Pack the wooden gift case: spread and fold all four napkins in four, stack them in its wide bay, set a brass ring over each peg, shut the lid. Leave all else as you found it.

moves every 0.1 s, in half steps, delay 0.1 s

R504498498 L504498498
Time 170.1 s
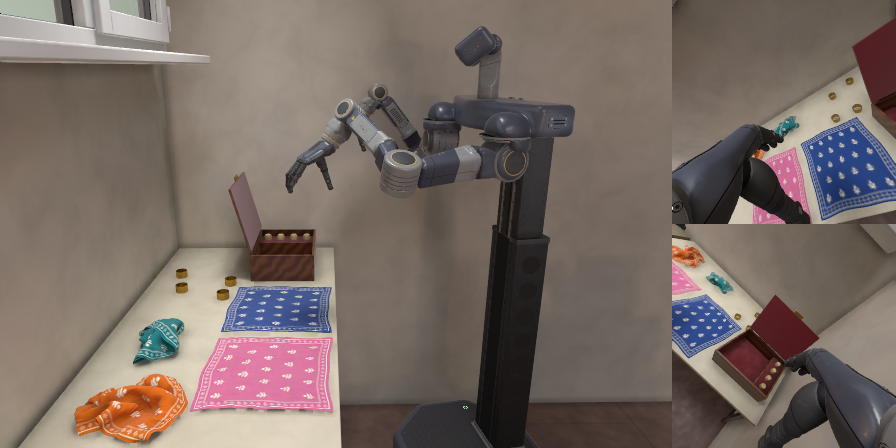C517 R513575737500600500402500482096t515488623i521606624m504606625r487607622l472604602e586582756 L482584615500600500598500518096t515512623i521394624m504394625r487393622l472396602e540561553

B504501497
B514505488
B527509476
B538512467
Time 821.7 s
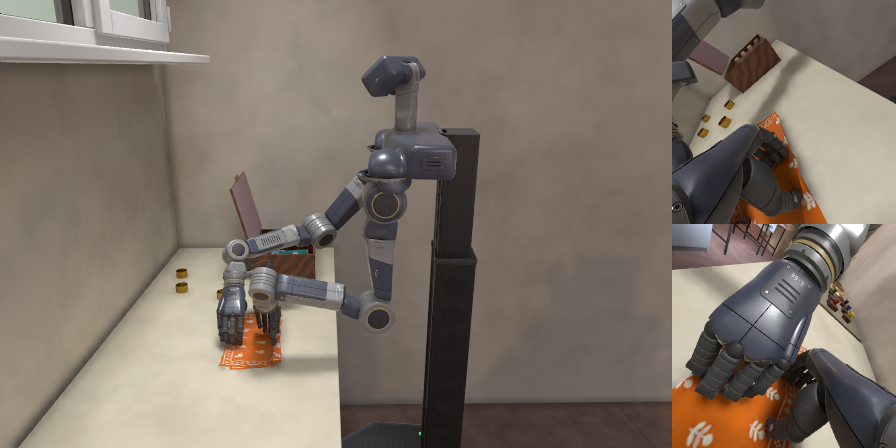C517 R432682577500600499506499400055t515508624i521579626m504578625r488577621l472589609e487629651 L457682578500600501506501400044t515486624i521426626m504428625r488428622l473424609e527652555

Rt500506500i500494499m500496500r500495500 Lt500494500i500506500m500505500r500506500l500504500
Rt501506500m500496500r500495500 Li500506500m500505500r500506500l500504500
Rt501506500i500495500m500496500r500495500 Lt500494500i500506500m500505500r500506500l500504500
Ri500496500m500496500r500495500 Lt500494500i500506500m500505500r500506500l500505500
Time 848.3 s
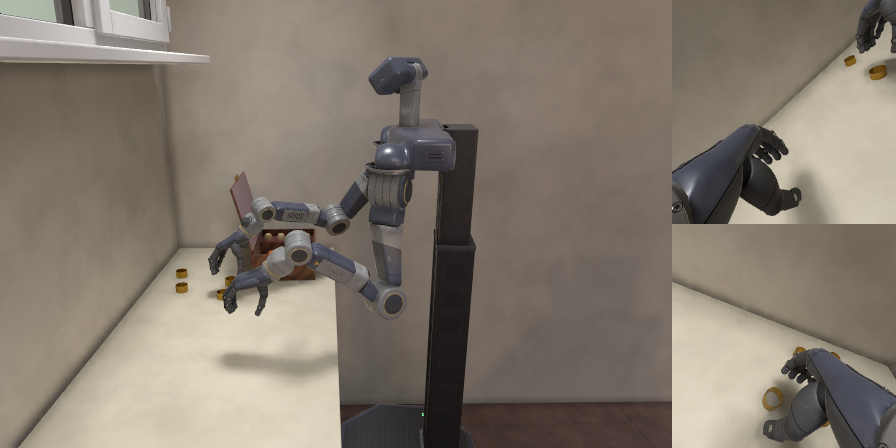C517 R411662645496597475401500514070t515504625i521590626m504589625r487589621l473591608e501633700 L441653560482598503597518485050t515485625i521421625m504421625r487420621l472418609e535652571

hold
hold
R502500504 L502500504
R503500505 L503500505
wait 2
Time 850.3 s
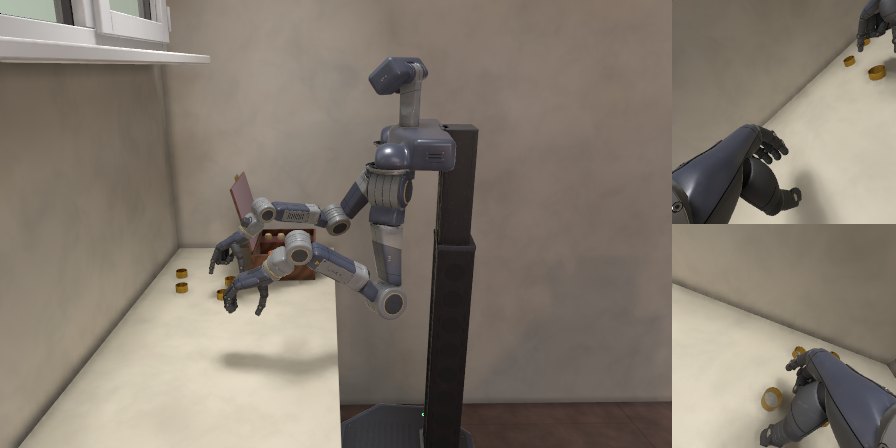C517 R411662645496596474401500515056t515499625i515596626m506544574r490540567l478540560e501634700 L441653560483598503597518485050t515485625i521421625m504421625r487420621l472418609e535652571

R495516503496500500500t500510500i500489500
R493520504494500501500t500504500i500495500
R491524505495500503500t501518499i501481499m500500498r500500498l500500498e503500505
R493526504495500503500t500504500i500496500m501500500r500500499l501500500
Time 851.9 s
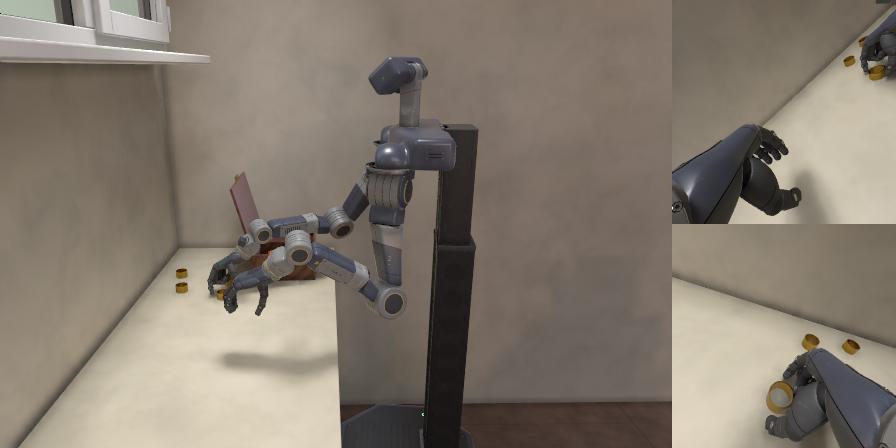C517 R406680646495594467401500515038t515510624i515583625m506544574r490540566l478539560e504636699 L441653560483598503597518485050t515485625i521421625m504421625r487420621l472418609e535652571

hold
Rt500505500i500495500
Rt500506500
R501498502t500506500i500495500
Rt500504500i500495500
Rt500503500i500495500
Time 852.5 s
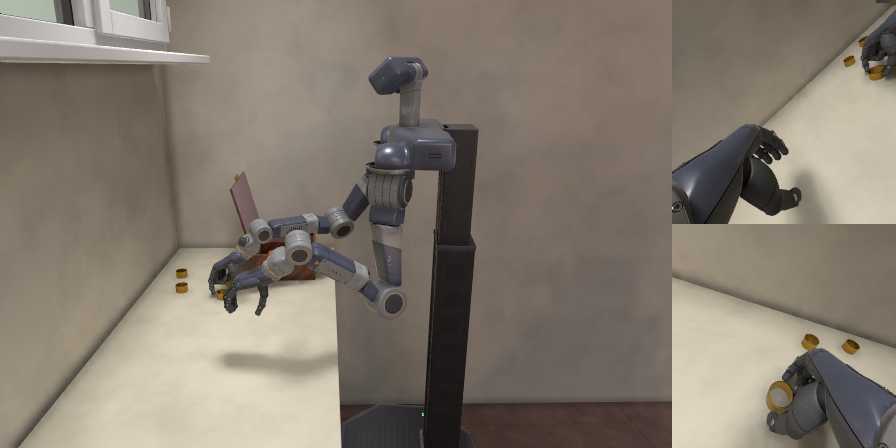C517 R406680646495594467401500515030t515516624i515578625m506544574r490540566l478539560e504636699 L441653560483598503597518485050t515485625i521421625m504421625r487420621l472418609e535652571

Rt500503500i500495500
Rt500504500i500495500
R503500501t500504500i500495500
Rt500504500i500495500
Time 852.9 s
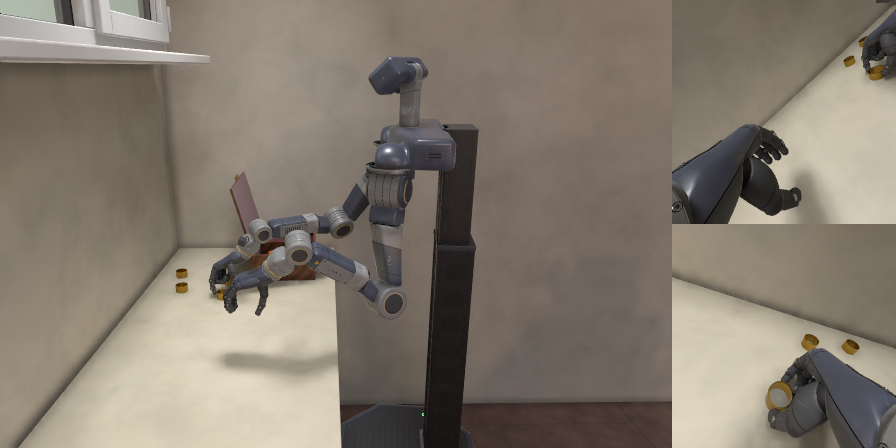C517 R406680646495594467401500515024t515519625i515572625m506544574r490540566l478539560e504636699 L441653560483598503597518485050t515485625i521421625m504421625r487420621l472418609e535652571

Ri500497499
Rt501509498i501492498m500500498r500501498l501500498
Rt501514497i501487497m500500497r500500497
Ri502486497m500500497l501500497
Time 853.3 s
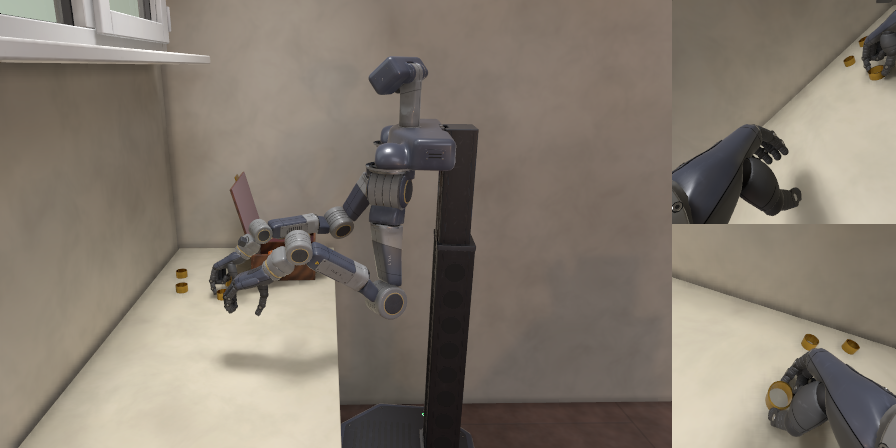C517 R406680646495594467401500515022t515521624i515571625m506544572r490540564l479539558e504636699 L441653560483598503597518485050t515485625i521421625m504421625r487420621l472418609e535652571

Rt501514497i502485497m500500497r500500497
Rm500500497r500500497l501500498
Rm500500497r500500497l500500498
Rm500500497r500500497l500500498
hold
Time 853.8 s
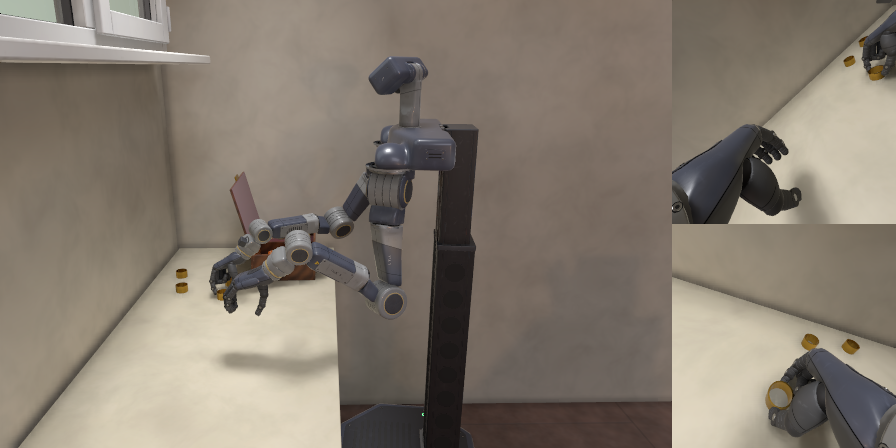C517 R406680646495594467401500515021t515521624i516571625m506544567r490540560l479540555e504636699 L441653560483598503597518485050t515485625i521421625m504421625r487420621l472418609e535652571

Rm500500497r500501497l500501498
hold
Rm500500497l500501498
Rm500501498r499501498l500501498
hold
R503496501
R503486501m500500499r500502499
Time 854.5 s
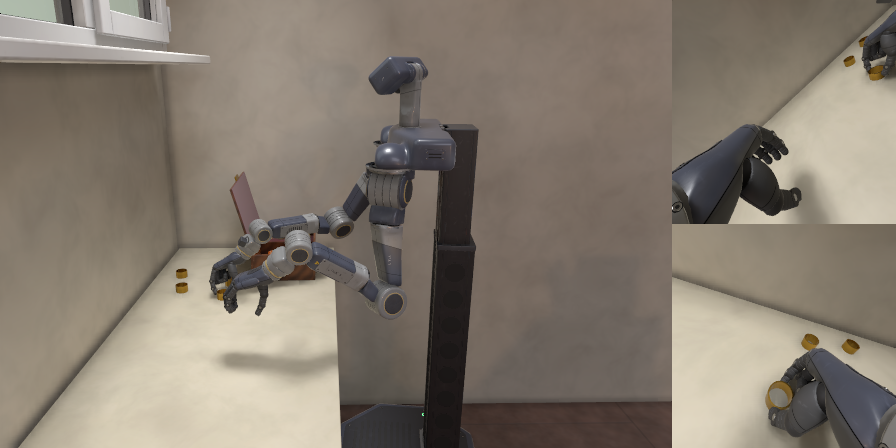C517 R406680646495594467401500515022t515521624i516571625m506545563r490541556l478541551e504636699 L441653560483598503597518485050t515485625i521421625m504421625r487420621l472418609e535652571

R504472503
R508454502
R514442501
R530434505500504500500
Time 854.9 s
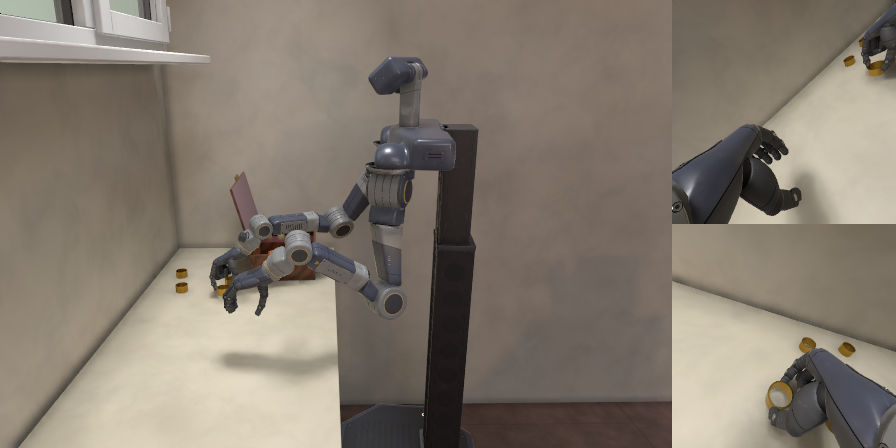C517 R407673646495594467401500515022t515521624i516571625m506545563r490543556l478541551e504636700 L441653560483598503597518485050t515485625i521421625m504421625r487420621l472418609e535652571

R545432508500508500500e513508516
R555438509500508500500e520512516
R559442514500508500500
R564448518499510498500
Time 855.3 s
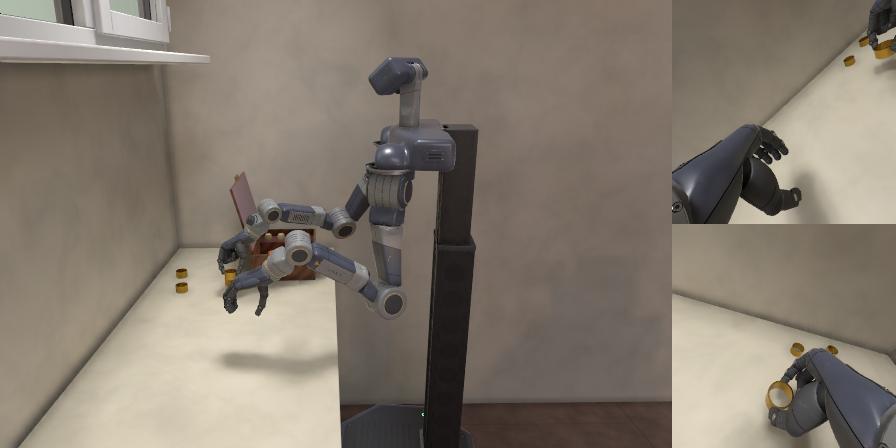C517 R417659648492594467402499520022t515521624i516571625m506545563r490543556l478541551e509639703 L441653560483598503597518485050t515485625i521421625m504421625r487420621l472418609e535652571

R569454522499510498500
R571458526500512500500
R569462531500514500500
R566470542499516498500
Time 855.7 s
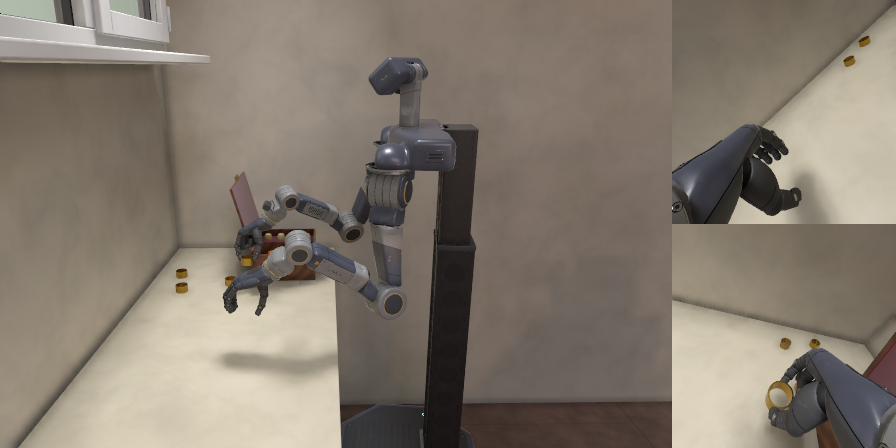C517 R431649653489594467404499529022t515521624i516571625m506545563r490543556l478541551e517643704 L441653560483598503597518485050t515485625i521421625m504421625r487420621l472418609e535652571

R558478553499520498500
R547486566501522497500e541514505
R537490573502522499500e539512504
R529494580502522499500e538512500
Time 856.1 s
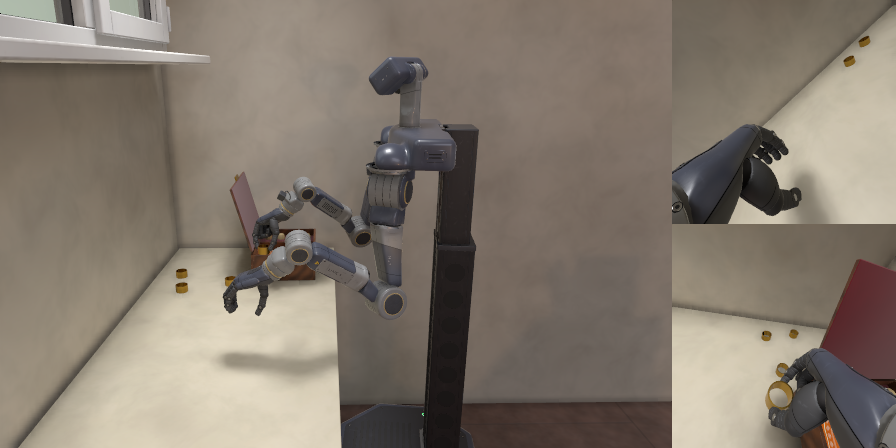C517 R442645666485594469410500543022t515521624i516571625m506545563r490543556l478541551e526647704 L441653560482598503597518485050t515485625i521421625m504421625r487420621l472418609e535652571

R525496580499522498500e535510497
R520496580500522500500e530508500
R517496582500520500500
R514496581500520500500
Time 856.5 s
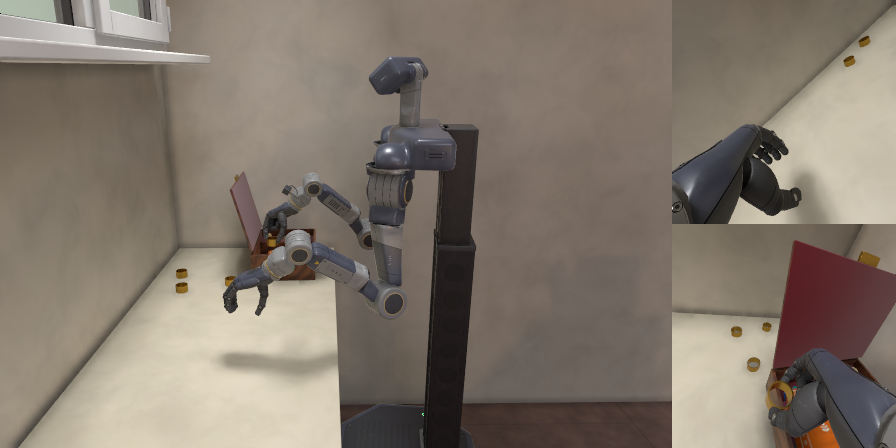C517 R447644686480594472419500559022t515521624i516571625m506545563r490543556l478541551e534649704 L441653560483598503597518485050t515485625i521421625m504421625r487420621l472418609e535652571

R512496582502518499500
R508498582502516499500
R503500582500516500500
R500500581500516500500
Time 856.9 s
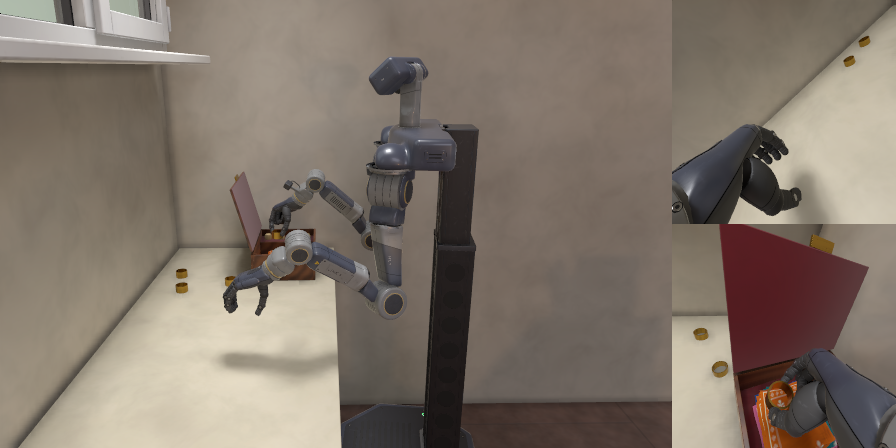C517 R448644702477594475426500568022t515521624i516571625m506545563r490543556l478541551e536649704 L441653561482598503597518485050t515485625i521421625m504421625r487420621l472418609e535652571

R496500582500514500500
R493502581500512500500
R492504582501512502500e497492524
R489506581501510502500e496490527
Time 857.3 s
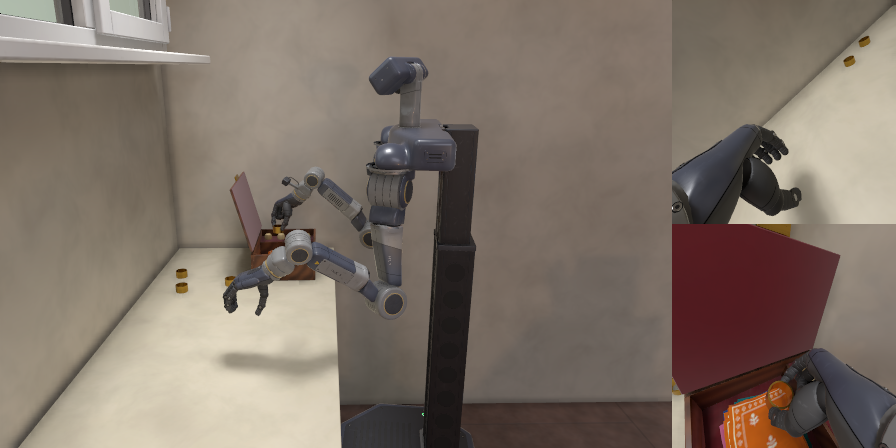C517 R446644720475594477434501575022t515521624i516571625m506545563r490543556l478541551e536648708 L441653561482598503597518485050t515485625i521421625m504421625r487420621l472418609e535652571

R486508580502510499500
R482512577502508499500
R478516573501506502500
R476522561501504502500
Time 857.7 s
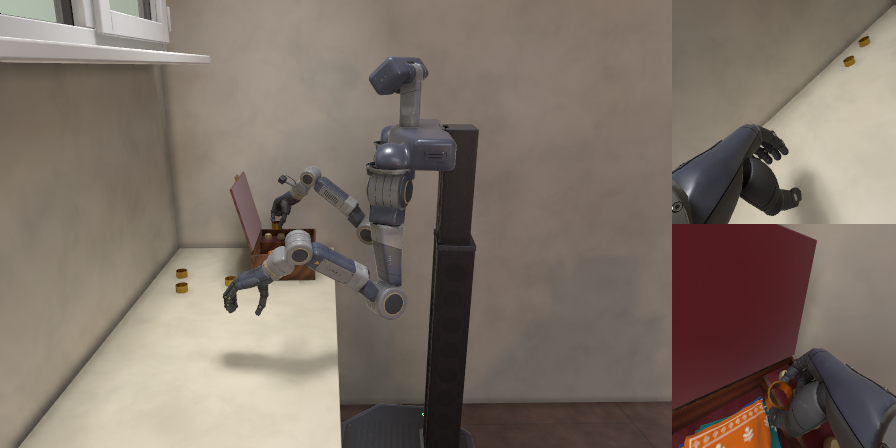C517 R442647737473594479439500579022t515521624i516571625m506545563r490543556l478541551e533646714 L441653561482598503597518485050t515485625i521421625m504421625r487420621l472418609e535652571

R473526546500504500500
R478524530
R484516517
R493508508
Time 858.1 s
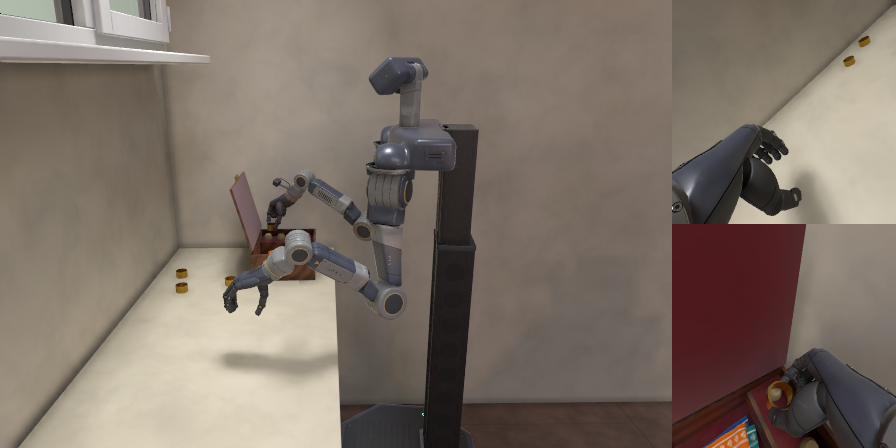C517 R436653746473594479440501580022t515521624i516571625m506545563r490543556l478541551e531644716 L441653561483598503597518485050t515485625i521421625m504421625r487420621l472418609e535652571

hold
hold
hold
hold
hold
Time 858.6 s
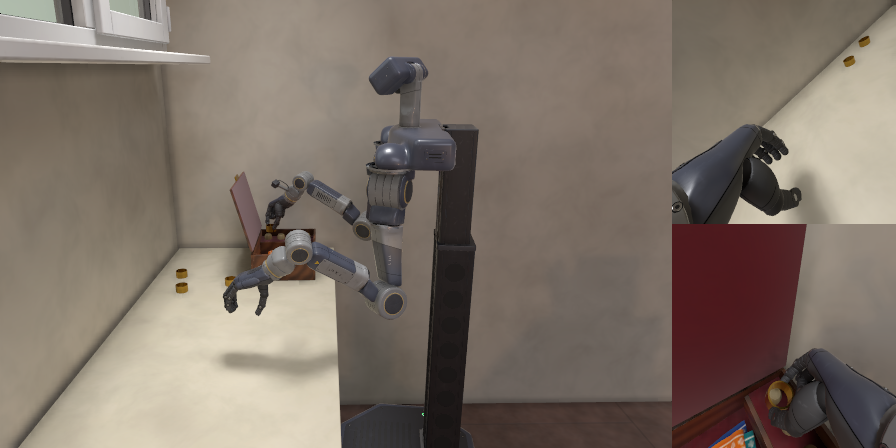C517 R436653747473594479440500580022t515521624i516571625m506545563r490543556l478541551e531644716 L441653561483598503597518485050t515485625i521421625m504421625r487420621l472418609e535652571

R501498497
hold
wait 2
R502498499501502502500
R500498500
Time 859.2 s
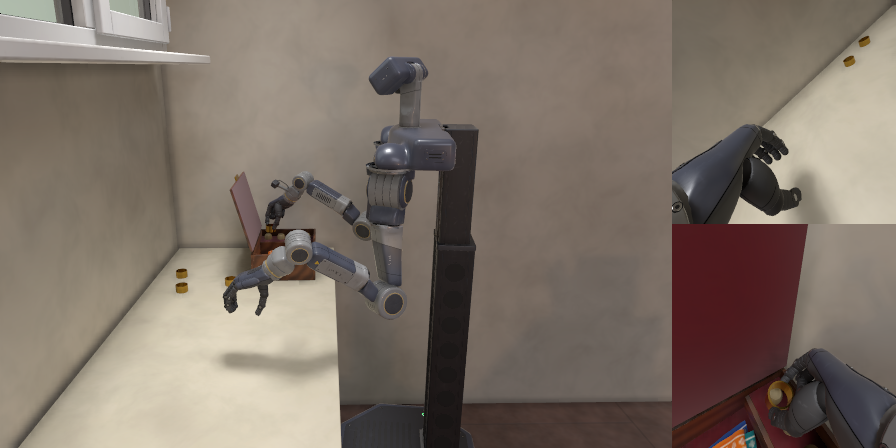C517 R435653747472594480441500581022t515521624i516571625m506545563r490543556l478541551e531644716 L441653561483598503597518485050t515485625i521421625m504421625r487420621l472418609e535652571

R498500501500502500500
R497502504500504500500
R496502505500504500500
R496504505500504500500
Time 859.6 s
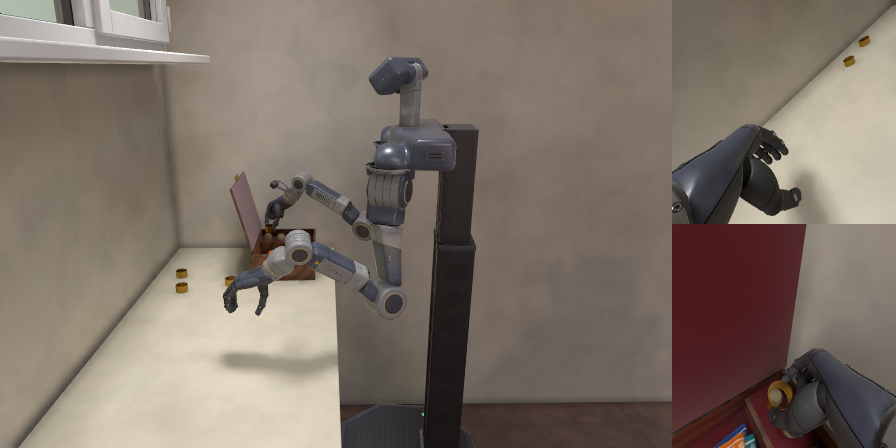C517 R434654748472594480443500582022t515521624i516571625m506545563r490543556l478541551e530644716 L441653561482598503597518485050t515485625i521421625m504421625r487420621l472418609e535652571

R497506506500504500500
R496508505500504500500
R496508502500504500500
R498508501500504500500
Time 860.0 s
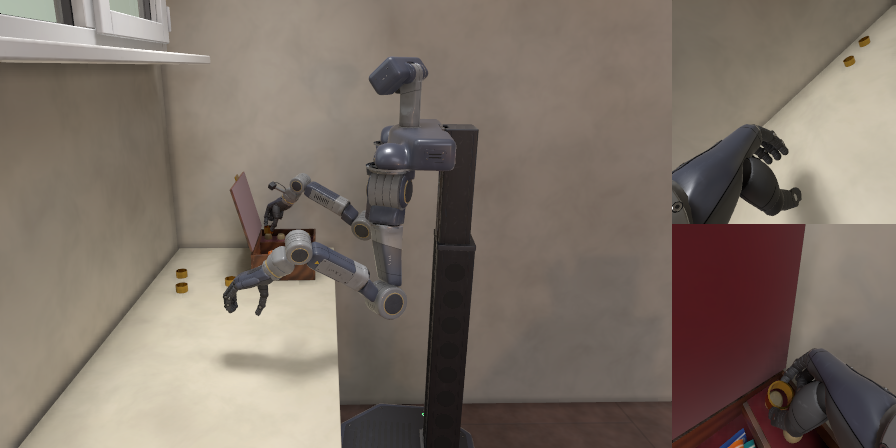C517 R433656749471594481445500584022t515521624i516571625m506545563r490543556l478541551e530644716 L441653561482598503597518485050t515485625i521421625m504421625r487420621l472418609e535652571

R500510500
R500512500
R500510500
R502508499
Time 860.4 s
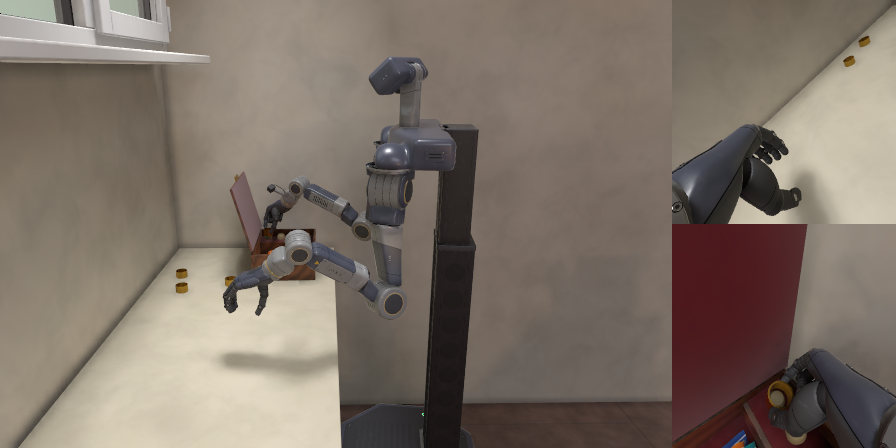C517 R433659749471594481446500584022t515521624i516571625m506545563r490543556l478541551e530644715 L441653561482598503597518485050t515485625i521421625m504421625r487420621l472418609e535652571

R502506499
R502504499
hold
hold
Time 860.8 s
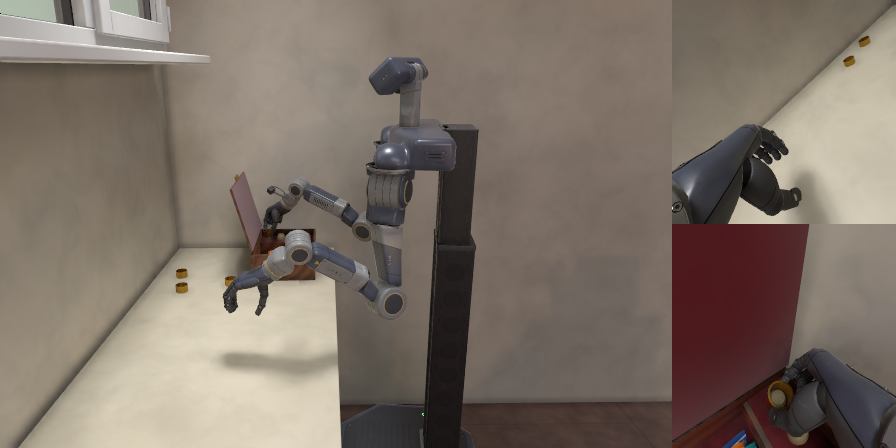C517 R432660749471594481446500584022t515521624i516571625m506545563r490543556l478541551e530644715 L441653561483598503597518485050t515485625i521421625m504421625r487420621l472418609e535652571

hold
Rt500507499i500493499
Rt501500500i500499500
Rt500498500i500501500
Rt500497500i501502500
Rt500497500i501503500
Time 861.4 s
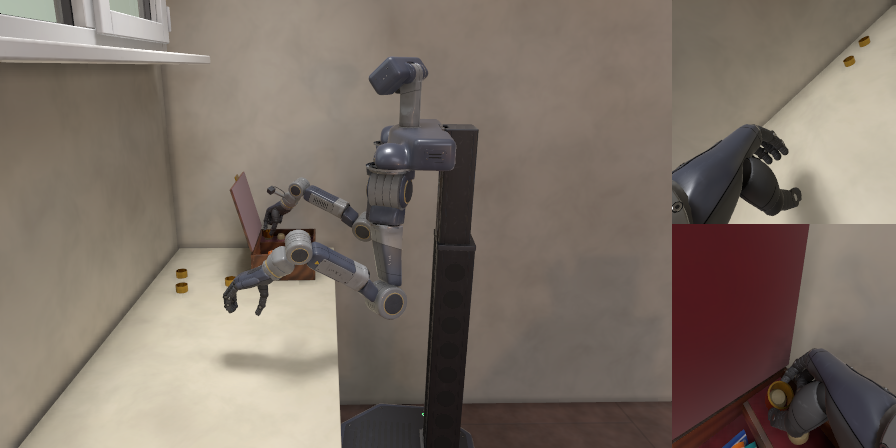C517 R433660749471594481446500584025t515519624i515572625m506545563r490543556l478541551e530644715 L441653561482598503597518485050t515485625i521421625m504421625r487420621l472418609e535652571

Ri500503500
Rt500499500m500499505r500498504l500499502
Ri499502500m500498507r500499504l500498505
Rm500499509r500498507l500499504
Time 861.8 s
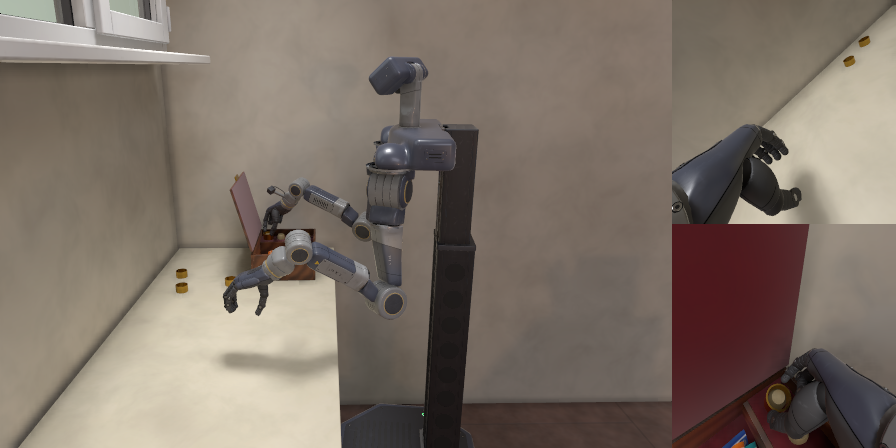C517 R433660749471594481446500584028t515517624i515576625m506543567r490542559l478540553e530644715 L441653561482598503597518485050t515485625i521421625m504421625r487420621l472418609e535652571

Rm500500506
Rm500501505r500500504l501500502
Rr500500502
Rr500500502l500500502
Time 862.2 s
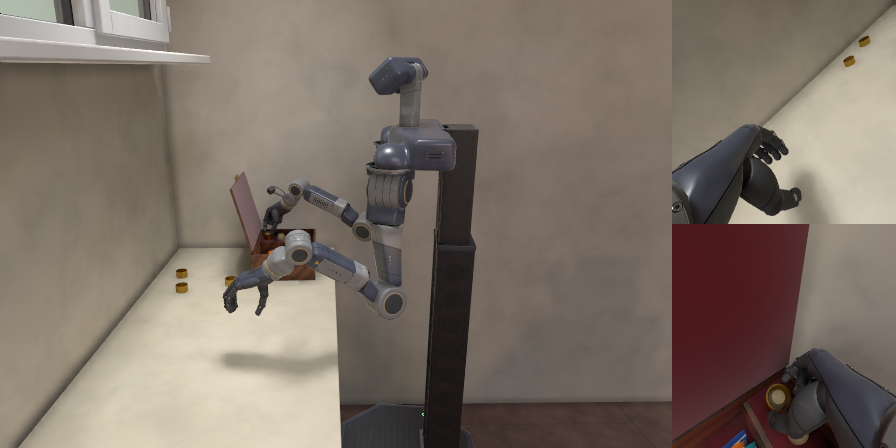C517 R433660749471594481446500584028t515517624i515577626m506544574r490541564l479540557e530644715 L441653561482598503597518485050t515485625i521421625m504421625r487420621l472418609e535652571

Rl500500502
Rr500500502
hold
Rl500500501
hold
R504494500r500499500
R504486500l501499501
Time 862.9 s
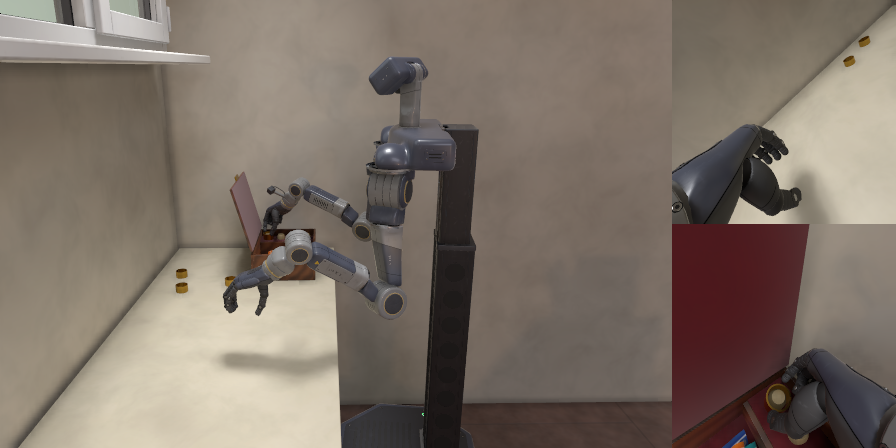C517 R433659749471594481446500584028t515517624i515577626m506544574r490541566l478540559e530644715 L441653561483598503597518485050t515485625i521421625m504421625r487420621l472418609e535652571

R504480498
R504476495500498500500e499494512
R506474494500496500500
R508474494502494499500
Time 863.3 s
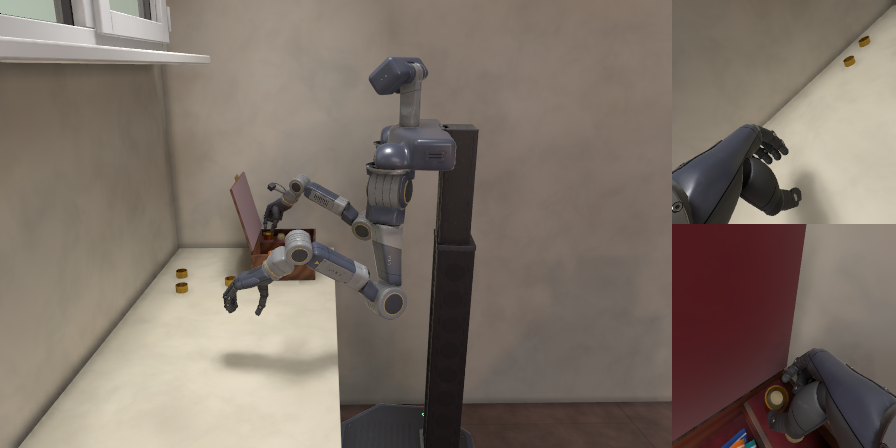C517 R433655748472594481445500583028t515517624i515577626m506544574r490540566l479539560e530643717 L441653561482598503597518485050t515485625i521421625m504421625r487420621l472418609e535652571

R510476490502494499500
R514478488503496496500
R517480484503496496500
R516482483503494496500
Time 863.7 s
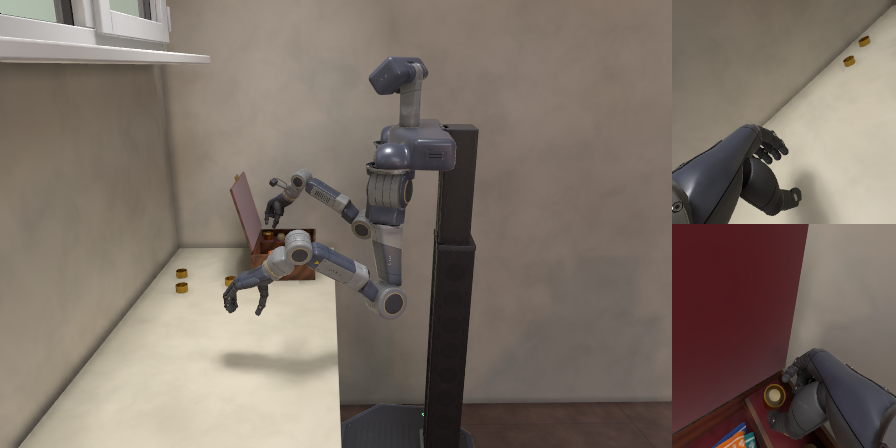C517 R436650746474595482442500581028t515517624i515577626m506544574r490540566l479539560e530643717 L441653561483598503597518485050t515485625i521421625m504421625r487420621l472418609e535652571

R514486484503496496500
R511488487503496496500
R509492491503496496500
R506496494
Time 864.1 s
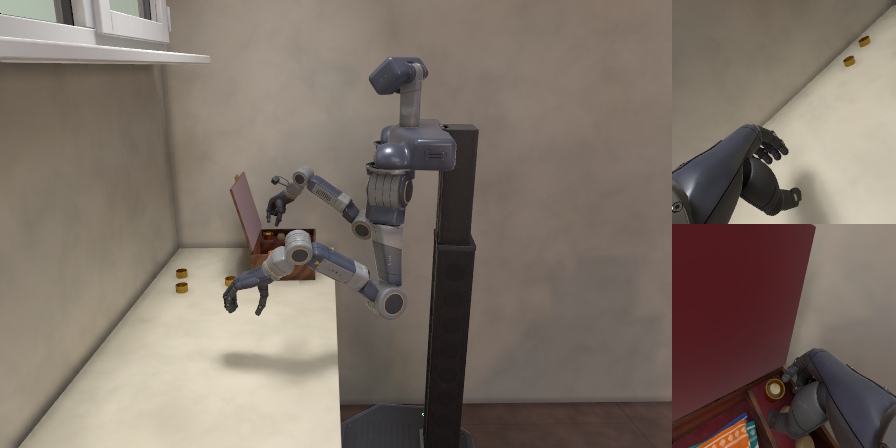C517 R438648743477596483439500579028t515517624i515577626m506544574r490540566l479539560e530643717 L441653561483598503597518485050t515485625i521421625m504421625r487420621l472418609e535652571

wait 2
R502498499
hold
R505496493502498499500t500493500i500508500
R508496482503496496500
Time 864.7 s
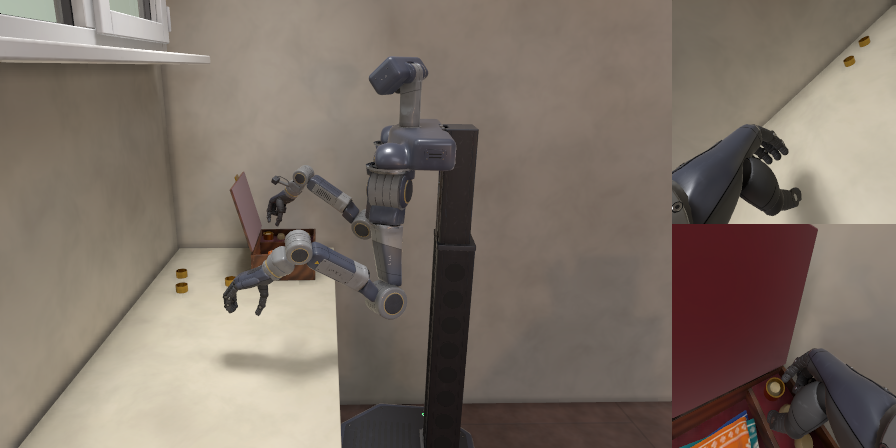C517 R439647742478596483439500579030t515516624i515578626m506544574r490540566l479539560e530643717 L441653561483598503597518485050t515485625i521421625m504421625r487420621l472418609e535652571

R513494466503492494500
R517492450505488493500t500497500
R520490435507484492500
R522488422509480491500
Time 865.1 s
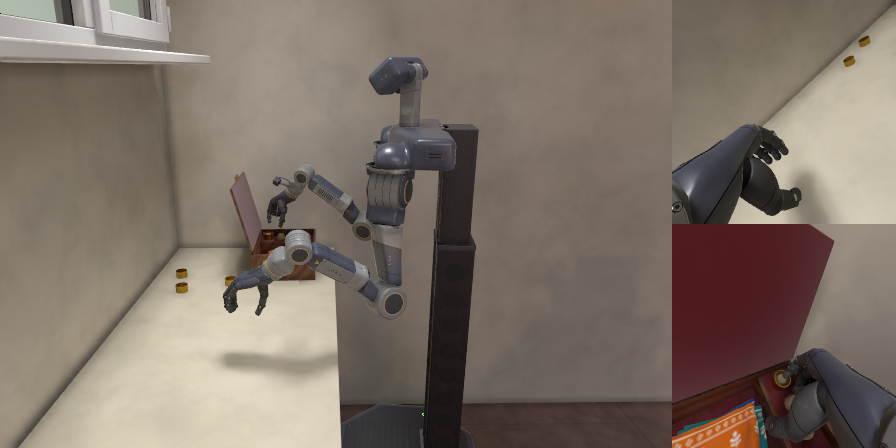C517 R442646732484598486432500573039t515510624i515584626m506544574r490540566l479539560e530644715 L441653561483598503597518485050t515485625i521421625m504421625r487420621l472418609e535652571

R521490416512480489500e497502495
R517492414514478488500
R513492414514478488500
R507496412514478488500
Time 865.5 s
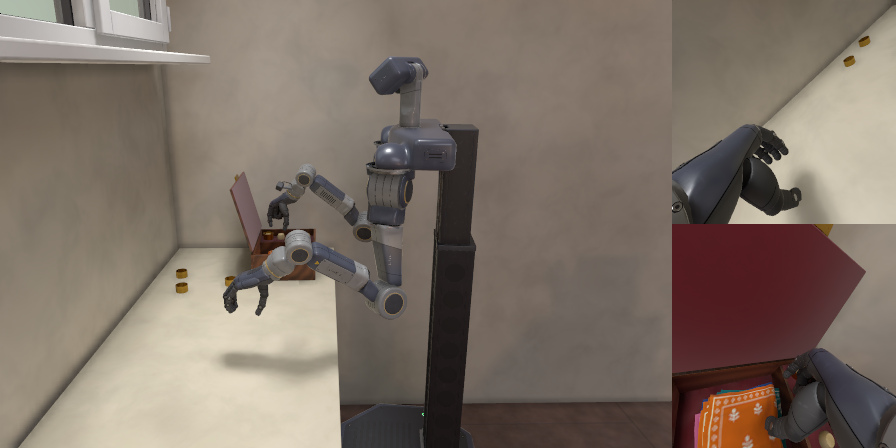C517 R446644714494600494421499561040t515509624i515584626m506544574r490540566l479539560e528644713 L441653561482598503597518485050t515485625i521421625m504421625r487420621l472418609e535652571

R503498412514478488500
R500498411517478489500
R498500412517478489500e453482498
R496502412517480489500e448478496
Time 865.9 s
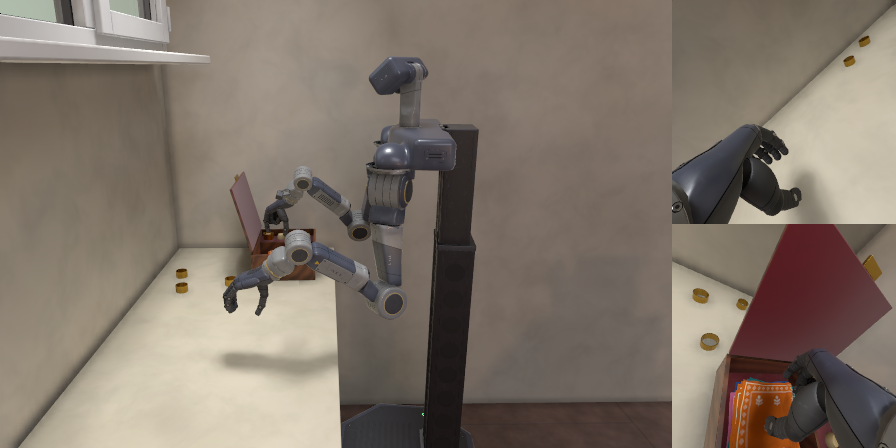C517 R447644695503600507412500547040t515509624i515584626m506544574r490540566l479539560e520642712 L441653560483598503597518485050t515485625i521421625m504421625r487420621l472418609e535652571

R493502411518480491500
R493502411519480492500
R492502413520480491500
R489504415521478493500
